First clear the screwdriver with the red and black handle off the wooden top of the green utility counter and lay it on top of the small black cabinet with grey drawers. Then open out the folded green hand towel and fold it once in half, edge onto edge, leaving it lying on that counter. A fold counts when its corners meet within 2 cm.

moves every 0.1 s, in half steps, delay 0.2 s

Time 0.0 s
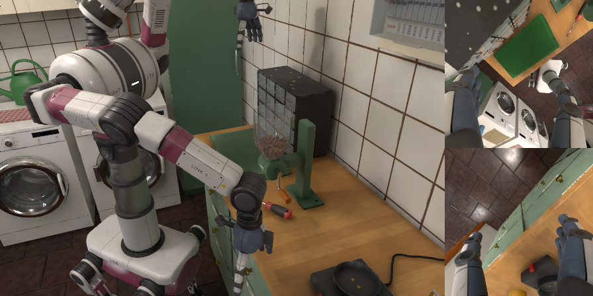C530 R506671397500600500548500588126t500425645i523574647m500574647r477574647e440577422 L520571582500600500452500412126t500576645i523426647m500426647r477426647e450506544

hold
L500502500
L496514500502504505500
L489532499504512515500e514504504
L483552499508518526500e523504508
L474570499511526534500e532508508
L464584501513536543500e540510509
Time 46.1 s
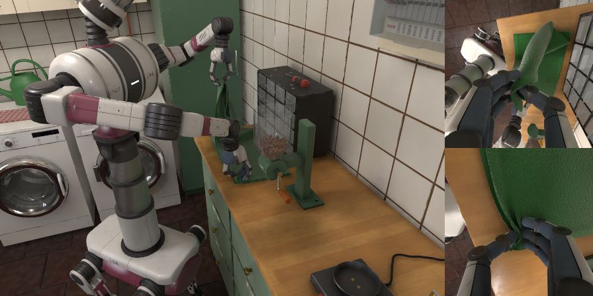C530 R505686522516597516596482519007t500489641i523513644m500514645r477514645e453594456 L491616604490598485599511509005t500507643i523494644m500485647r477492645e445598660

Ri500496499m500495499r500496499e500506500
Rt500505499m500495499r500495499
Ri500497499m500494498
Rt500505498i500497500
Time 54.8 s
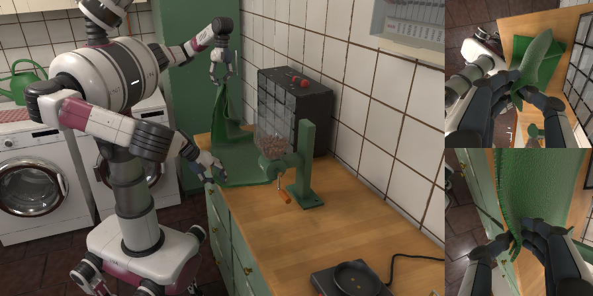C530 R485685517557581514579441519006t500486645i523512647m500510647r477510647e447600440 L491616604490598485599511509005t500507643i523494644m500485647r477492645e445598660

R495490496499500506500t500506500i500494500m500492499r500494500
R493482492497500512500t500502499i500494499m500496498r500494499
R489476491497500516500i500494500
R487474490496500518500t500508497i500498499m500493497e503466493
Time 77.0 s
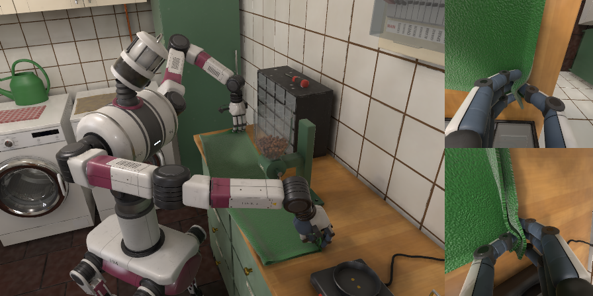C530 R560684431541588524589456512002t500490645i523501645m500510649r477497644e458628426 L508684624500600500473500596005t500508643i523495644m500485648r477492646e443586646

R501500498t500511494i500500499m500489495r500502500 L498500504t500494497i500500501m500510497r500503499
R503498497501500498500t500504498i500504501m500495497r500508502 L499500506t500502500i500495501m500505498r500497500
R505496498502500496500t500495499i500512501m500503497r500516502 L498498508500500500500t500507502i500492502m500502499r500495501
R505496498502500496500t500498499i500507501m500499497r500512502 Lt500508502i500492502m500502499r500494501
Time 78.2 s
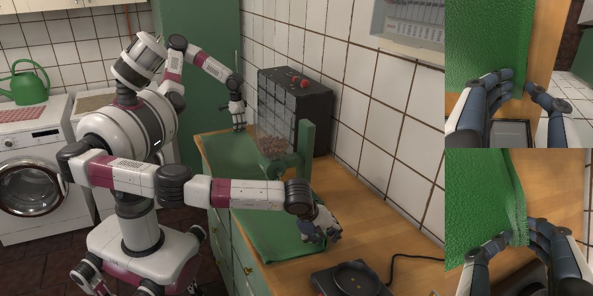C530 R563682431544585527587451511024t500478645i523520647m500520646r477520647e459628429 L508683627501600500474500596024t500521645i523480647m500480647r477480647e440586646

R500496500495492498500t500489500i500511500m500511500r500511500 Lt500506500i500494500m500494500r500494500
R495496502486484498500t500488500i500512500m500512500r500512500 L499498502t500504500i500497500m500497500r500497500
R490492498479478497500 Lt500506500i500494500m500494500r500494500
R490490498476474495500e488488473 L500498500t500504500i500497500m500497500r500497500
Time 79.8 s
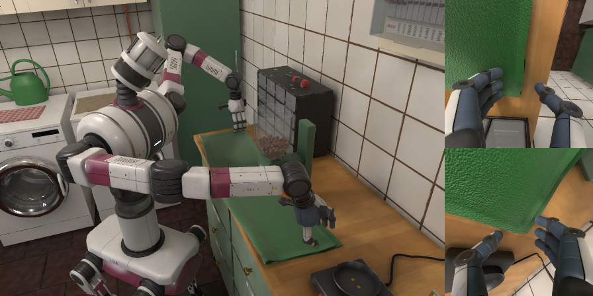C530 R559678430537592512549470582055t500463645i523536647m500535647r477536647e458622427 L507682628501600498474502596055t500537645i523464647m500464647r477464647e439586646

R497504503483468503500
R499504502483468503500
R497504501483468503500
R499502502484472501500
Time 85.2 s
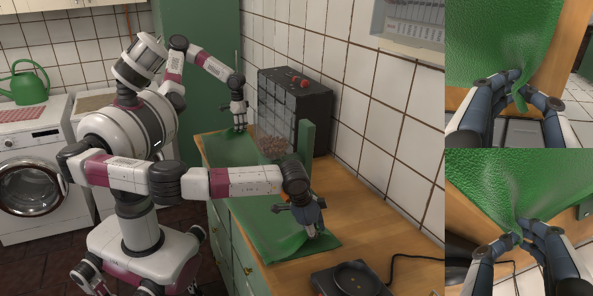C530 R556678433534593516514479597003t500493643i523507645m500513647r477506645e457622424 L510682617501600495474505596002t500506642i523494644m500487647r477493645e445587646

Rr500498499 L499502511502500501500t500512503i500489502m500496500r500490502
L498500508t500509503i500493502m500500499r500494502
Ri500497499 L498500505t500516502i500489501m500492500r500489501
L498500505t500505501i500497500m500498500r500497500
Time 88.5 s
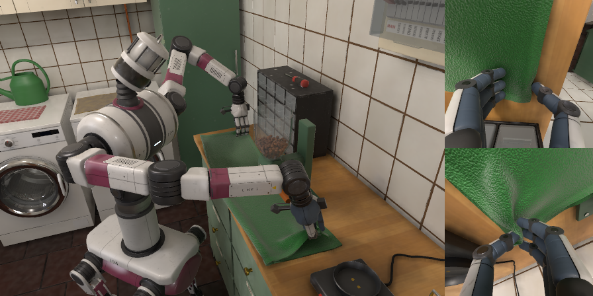C530 R556678433534593516514479597002t500493643i523506645m500513647r477505645e457622424 L511686622500600498474502596043t500531645i523470646m500470646r477470646e445588646

L502502495t500495500i500505500m500505500r500505500
L502502495t500495500i500505500m500505500r500505500
R500500500 L502502495t500495500i500505500m500505500r500505500
L501502494t500495500i500504500m500505500r500504500
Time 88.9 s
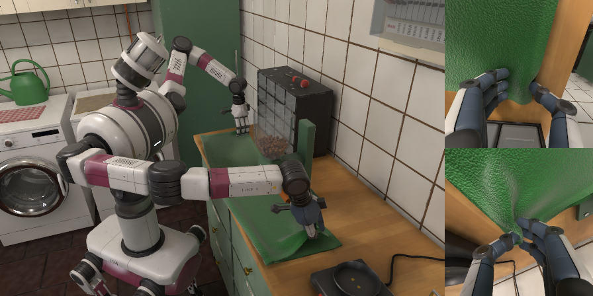C530 R556678433534593516514479597002t500493643i523506645m500513647r477505645e457622424 L511686621501600497474503596032t500526645i523476646m500476646r477476646e446589647

L501502494t500495500i500504500m500504500r500504500
L502500495t500495500i500504500m500504500r500504500
L502500495t500495500i500504500m500504500r500504500
L502498495t500495500i500504500m500504500r500504500
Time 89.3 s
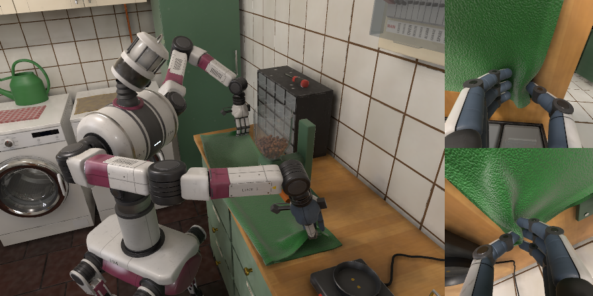C530 R556678433534593516514479597002t500493643i523506645m500513647r477505645e457622424 L511686619501600497473503596022t500520645i523481646m500481646r477481646e446589647

Lt500495500i500504500m500504500r500504500
Lt500495500i500504500m500504500r500504500
Lt500495500i500504500m500504500r500504500
L498500499t500495500i500504500m500505500r500504500
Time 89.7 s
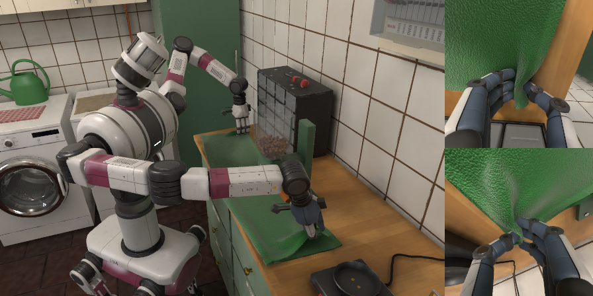C530 R556678433534593516514479597002t500493643i523506645m500513647r477505645e457622424 L512686619501600497474503596014t500516645i523484646m500484646r477484646e447589647

L495488498t500495500i500504500m500505500r500504500
L488474497t500494500i500504500m500505500r500505500
L484466497t500494499i500504500m500506499r500505500
L484466497t500493499i500505500m500507499r500505500e476480489
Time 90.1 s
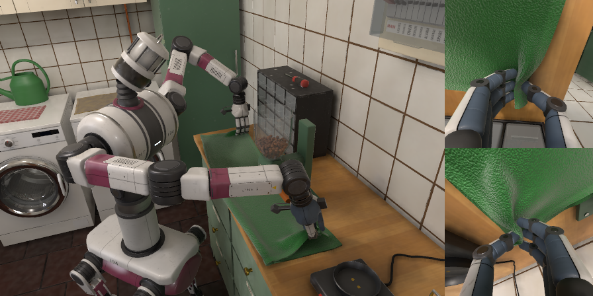C530 R556678433534593516514479597002t500493643i523506645m500513647r477505645e457622424 L510683618501600497474503596007t500512646i523489646m500488647r477489647e445588646

L491478496t500497499i500505500r500505500
L496492498i500505500m500503499r500506500
Li500506500r500506500
Li500506499r500507499
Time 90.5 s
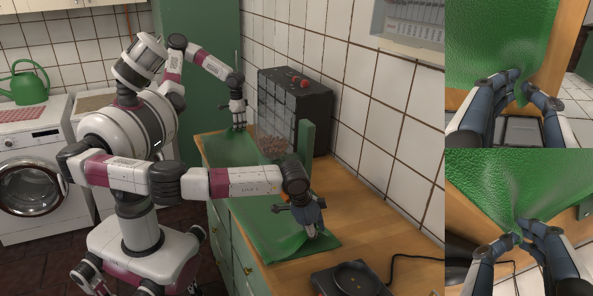C530 R556678433534593516514479597002t500493643i523506645m500513647r477505645e457622424 L508678617501600497474503596006t500512647i523493647m500488648r477493648e441585645

Lt500494497i500502499m500505498r500503498
Lt500488495i500503498m500508497r500506497
L500500500t500483493i500505497m500511496r500507496
Lt500482492i500507497m500512496r500508496
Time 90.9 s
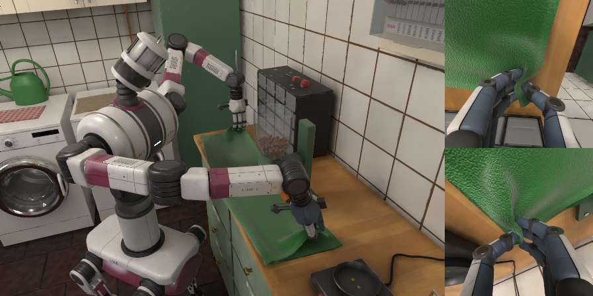C530 R556678433534593516514479597002t500493643i523506645m500513647r477505645e457622424 L508678618501600497474503596006t500512646i523496647m500488648r477495647e441585645

hold
hold
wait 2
L505508498
L512516497
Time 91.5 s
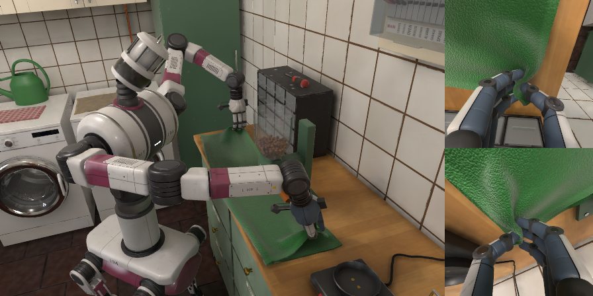C530 R556678433534593516514479597002t500493643i523506645m500513647r477505645e457622424 L508678618501600497474503596004t500510646i523498646m500488648r477498646e441585645

L515522500502500501500
L514522504i500504498m500512496
L508514506t500489495i500500499m500508497r500501499
L502506510t500496497i500495500m500505498r500496500
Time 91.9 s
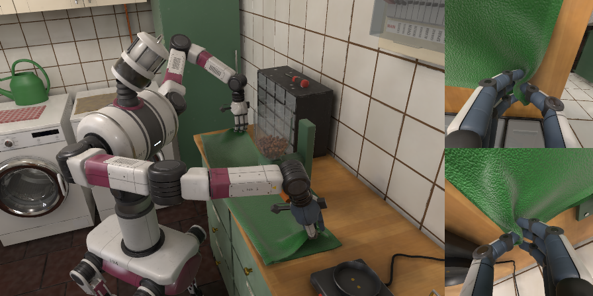C530 R556678433534593516514479597002t500493643i523506645m500513647r477505645e457622424 L511682617500600498474502596004t500510646i523499646m500488648r477498646e445586645

L498502510t500509499i500484501m500495499r500485501
L498500508502500501500t500502499i500492501m500502498r500493501
L499498506t500510500i500485501m500494499r500486501
L499500506t500505500i500495500m500498499r500495500
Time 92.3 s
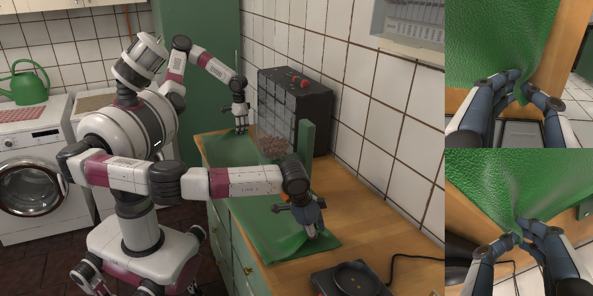C530 R556678433534593516514479597002t500493643i523506645m500513647r477505645e457622424 L511683619500600498473502596010t500514645i523488646m500486647r477488646e446587646

L497500507t500511500i500489500m500490500r500489500
L497498507503500499500t500503500i500498500m500497500r500497500
L498498505t500509500i500491500m500490500r500491500
L499500506t500503500i500497500m500497500r500497500
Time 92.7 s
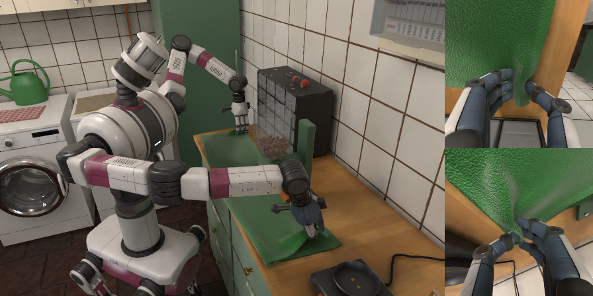C530 R556678433534593516514479597002t500493643i523506645m500513647r477505645e457622424 L511683621500600499474501596024t500522645i523479646m500480647r477480647e445587646

L499500506t500509500i500491500m500491500r500491500
L497500507t500503500i500497500m500497500r500497500
L497500507t500509500i500492500m500492500r500492500
L499498506502500501500t500503500i500497500m500497500r500497500
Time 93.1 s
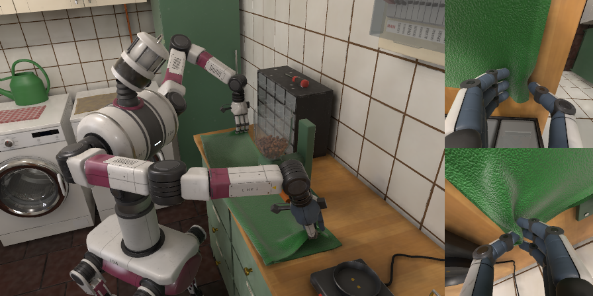C530 R556678433534593516514479597002t500493643i523506645m500513647r477505645e457622424 L510683622500600499474501596037t500528645i523473647m500473647r477473647e444586646

L499498506t500509500i500492500m500492500r500492500
L498500505
L498500504
hold
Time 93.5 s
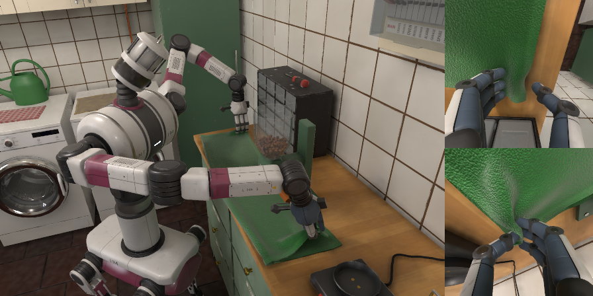C530 R556678433534593516514479597002t500493643i523506645m500513647r477505645e457622424 L510683624500600500474500596051t500535645i523466647m500466647r477466647e444586645

L502506501
L502514501
L500516500
L500514500
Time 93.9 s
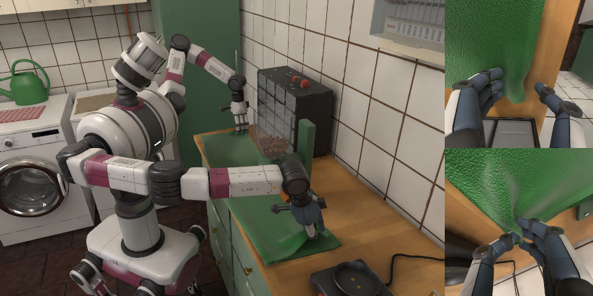C530 R556678433534593516514479597002t500493643i523506645m500513647r477505645e457622424 L510684624500600500473500596055t500537645i523464647m500464647r477464647e444587646

hold
L501504498t500499500r500501500
L500502496t500495499i500502500m500502500r500502500
L501502494t500496500i500503500m500503500r500504500
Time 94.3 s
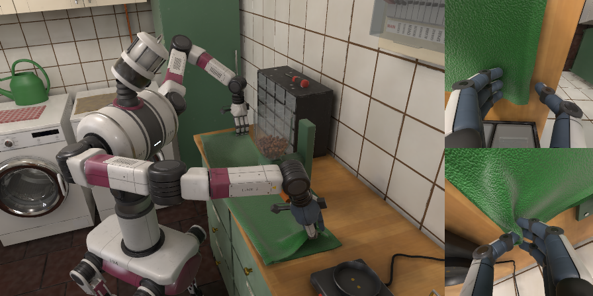C530 R556678433534593516514479597002t500493643i523506645m500513647r477505645e457622424 L510686624500600500473500596055t500537645i523464647m500464647r477465647e445587646

L502500495502500501500t500499500i500501500m500501500r500501500
L503500493t500496500i500502500m500502500r500503500
L502502492i500503500m500503500r500503500
L501502494502500501500t500495500i500505500m500505500r500505500
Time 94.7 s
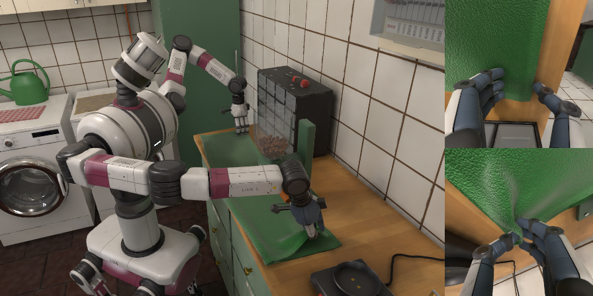C530 R556678433534593516514479597002t500493643i523506645m500513647r477505645e457622424 L510686623500600501473499596050t500534645i523467646m500467646r477468647e446587646

L501500494t500495500i500505500m500505500r500505500
L501502494t500495500i500505500m500505500r500505500
L502502496i500504500m500504500
Lt500494499
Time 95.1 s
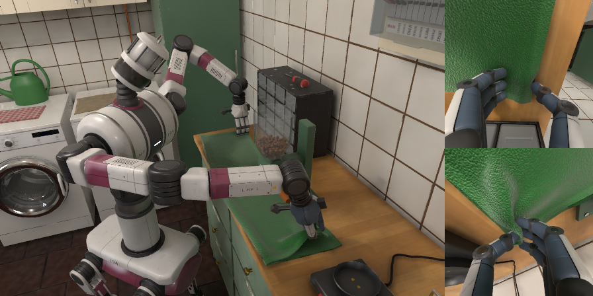C530 R556678433534593516514479597002t500493643i523506645m500513647r477505645e457622424 L511686621500600501473498596039t500529645i523472646m500472646r477473647e447587646

Lt500489497i500505499m500505499r500506499
Lt500486495i500507498m500507498r500508498
Lt500490497i500506499m500506499
Lt500496500i500503500m500503500r500504500
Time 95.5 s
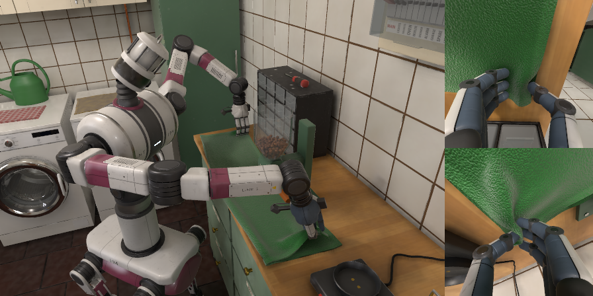C530 R556678433534593516514479597002t500493643i523506645m500513647r477505645e457622424 L511686621500600501473499596025t500520643i523477646m500477646r477478646e447587646

Lt500501502r500501501
Lt500503502
hold
Lt500502501i500501501m500501501
Lt500502501i500500501m500500501
L500502500
L501502498t500502501r500499500
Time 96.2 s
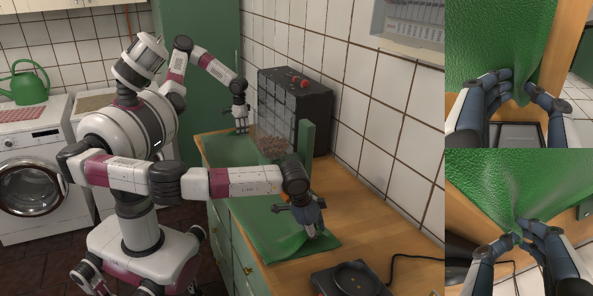C530 R556678433534593516514479597002t500493643i523506645m500513647r477505645e457622424 L511686621500600501473498596021t500519644i523479646m500480646r477481646e447587646

L502502495
L502502492502500501500t500497500i500502500m500502500r500501500
L502502492t500493498i500504499m500504499r500503500
L502502495t500488495i500506498m500506498r500506498
L502500495t500488495i500506498m500506498r500506498
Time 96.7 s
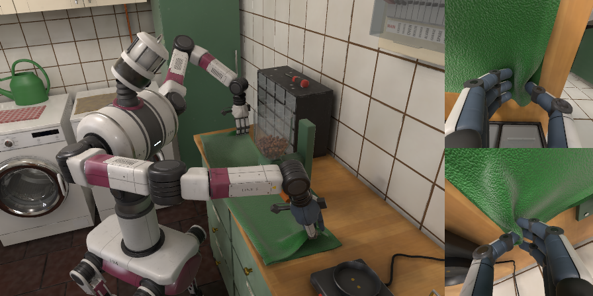C530 R556678433534593516514479597002t500493643i523506645m500513647r477505645e457622424 L511686620499600502473498596020t500519644i523481646m500481646r477482646e449588646

L502500495i500505499m500505499r500505499
L501498494
Lt500496499i500503500m500503500r500503500
L500500500m500504499
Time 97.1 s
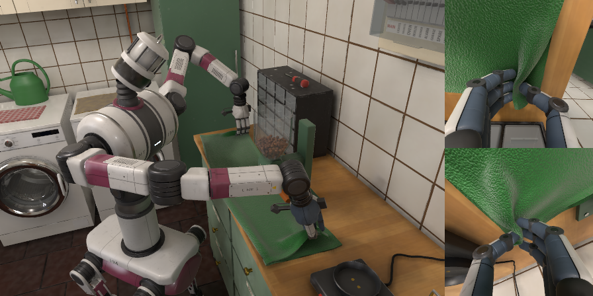C530 R556678433534593516514479597002t500493643i523506645m500513647r477505645e457622424 L511686619499600502473498596005t500509641i523487644m500486645r477487644e449588646

Lt500496499i500502500r500502500
L498496499t500495499i500502500m500505499r500502500
L486482496r500502500
L478470494i500502500r500502500
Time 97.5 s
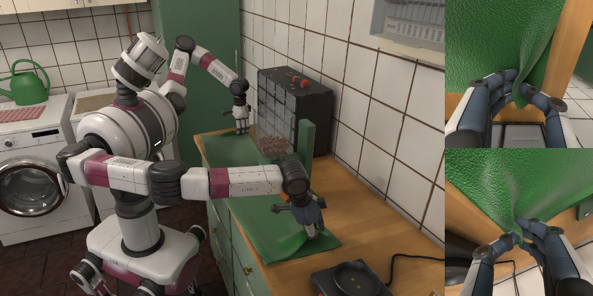C530 R556678433534593516514479597002t500493643i523506645m500513647r477505645e457622424 L511686618499600502473498596004t500508641i523489645m500486645r477490644e449588646

L475466493t500494498m500507498r500503499
L478472494i500502500
L488486497
Li500502499m500508498
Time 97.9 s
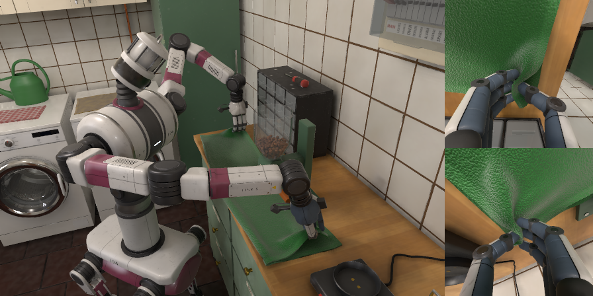C530 R556678433534593516514479597002t500493643i523506645m500513647r477505645e457622424 L507679617499600502473498596003t500507642i523491645m500486646r477491644e443584644

hold
Lt500494498r500502500
Li500501500
R496500498 L496500498497500501500t500493497r500503500
R486500496500500496500 L485498495492500503500i500501500
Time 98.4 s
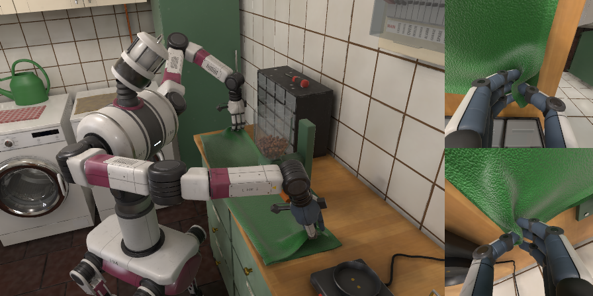C530 R556678433534593516514479597002t500493643i523506645m500513647r477505645e457622424 L506679617499600502473498596003t500507642i523493644m500486646r477492645e442584644

R473500492499500493500 L470496493486500507500t500493497i500502500m500509497
R456500486500500491500 L456496491477500512500
R446502484500498491500e439492422 L448496489471500515500r500502499
R439502483501498489500 L441496489468500516500t500493497m500510497r500503499
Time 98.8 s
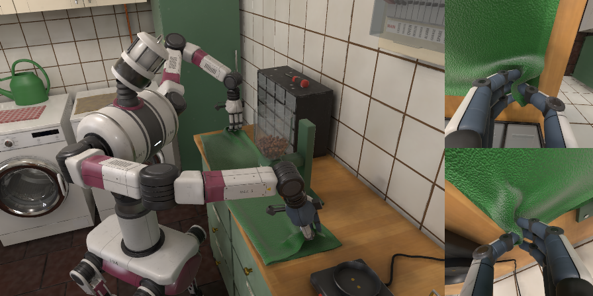C530 R551678431538591515513479597002t500493643i523506645m500513647r477505645e450620414 L500678615494600492473506596003t500506642i523494644m500485646r477493645e437585645

R436500482501498487500 L436496486468502516500
R431496482500498485500 L433496483468504516500t500493497
R430496481500498485500 L433496483469506519500
R427496482500498485500 L432498484469508519500
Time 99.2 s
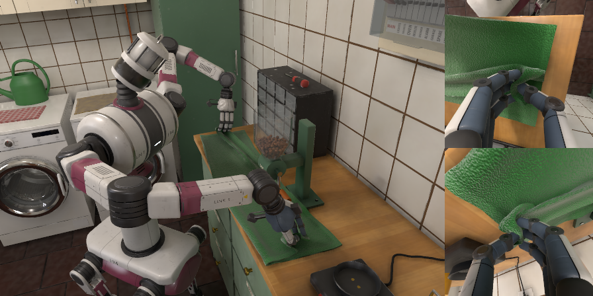C530 R537678427547587515510478597002t500493643i523506645m500513647r477505645e434617398 L487677612483594470473525593003t500506642i523494645m500485647r477494645e427589646

R428496480499498482500e412502447 L432498484468510516500t500493497
R426498479499496482500e410510452 L431500484467508514500e469514501
R426502479499496484500e409512458 L429504483467508514500t500493497i500502500e470514499
R426506479500498485500 L427506482466508513500e469518501
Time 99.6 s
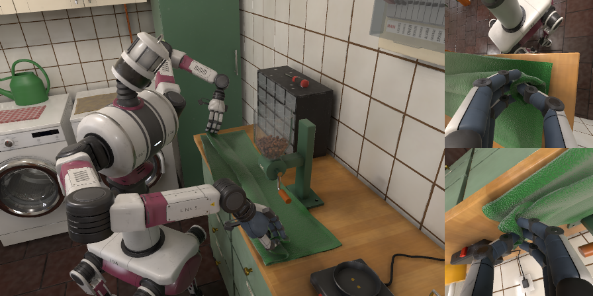C530 R522677423557581515506478597002t500493643i523506645m500513647r477505645e415617387 L472677608471582450474543586003t500505642i523494644m500485647r477494644e419593647

R428508480500498485500 L430508481465508508500m500511497e469516497
R430508481500498485500m500489496 L431508482468506503500t500493497i500502499e491474485
R431512482500498487500 L432510484471502500500m500512496r500502499e530428472
R430514479500498487500 L431514484474498495500e554412468
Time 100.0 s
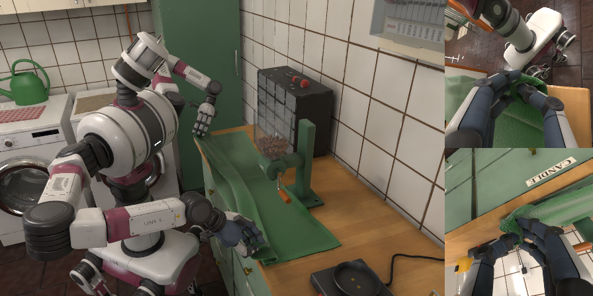C530 R507678419566573516502478597002t500493643i523506645m500513647r477505645e396620380 L457678604463565434476562574002t500505642i523495645m500485648r477495644e414594645

R424516478500498485500 L424518483472496489500e546436472
R414518476500498485500 L412520480473494483500t500493497e523468484
R406524475500498487500 L405522476472492480500e506490496
R407526473501498489500 L405524476476490480500e505502502
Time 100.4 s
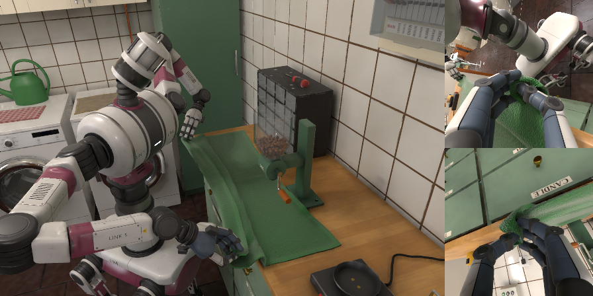C530 R491681415574566516498478598002t500493643i523506645m500513647r477505645e375626379 L441681599470552420478578559002t500505642i523495644m500485648r477495644e422580640

R412528475502496492500 L411526479483490484500t500493497e514508508
R429522478501496494500 L427522482489494486500e517512512
R448516485 L445516486493496490500r500502500e504514511
R468510492 L467510491496498494500e495510506
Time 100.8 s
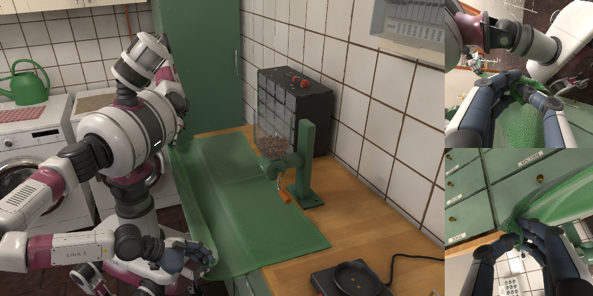C530 R473686410578560518495478597002t500493643i523506645m500513647r477505645e352630384 L423686594483543411484588546002t500504642i523495644m500484648r477495644e423582642

R486506496 L486506496
Lm500513496
Lt500493497r500502499
hold
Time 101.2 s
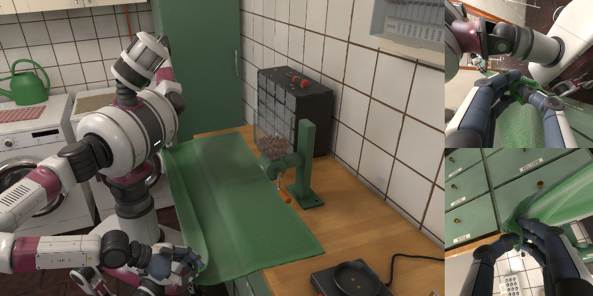C530 R468687409578560518494478597002t500493643i523506645m500513647r477505645e347631385 L418687593485542410486589544002t500504642i523495644m500484648r477495645e422584642

Li500502499
Lr500502499
Lt500492496
hold
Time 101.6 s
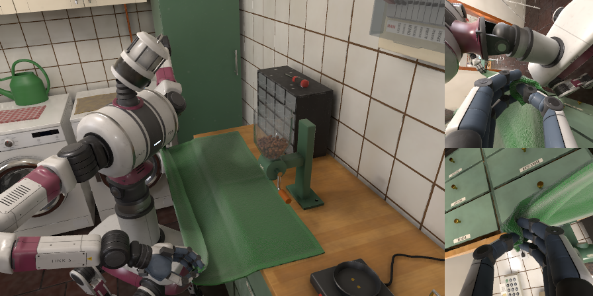C530 R468687409578560518494478597002t500493643i523506645m500513647r477505645e347631385 L418687593485542411486589544002t500504642i523495644m500484648r477496645e422584642

hold
hold
hold
hold
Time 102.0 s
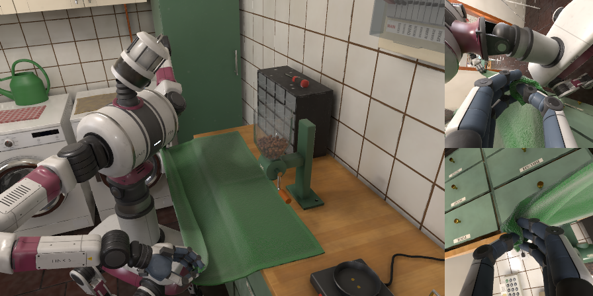C530 R468687409578560518494478597002t500493643i523506645m500513647r477505645e347631385 L418687593485542411486589544002t500504642i523496644m500484648r477496645e422584642

hold
hold
R520492505 L521492507503504503500
R543484511500500504500 L543482516506506507500
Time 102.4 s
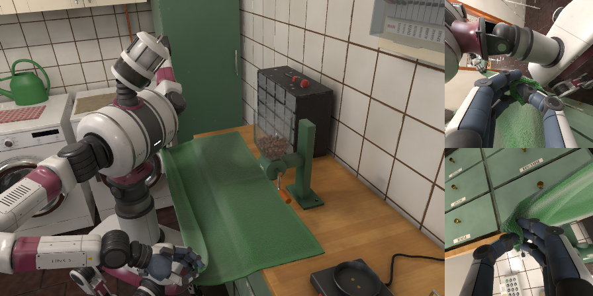C530 R468687409578560518494478597002t500493643i523506645m500513647r477505645e347631385 L418687593485542411486589544002t500504642i523496644m500484648r477496645e422584642

R569476516500502509500 L569474523510508511500
R585470521499502511500 L585470526515510516500
R592468525500502513500 L593470527520512518500
R597470524500502515500 L596472526527510519500
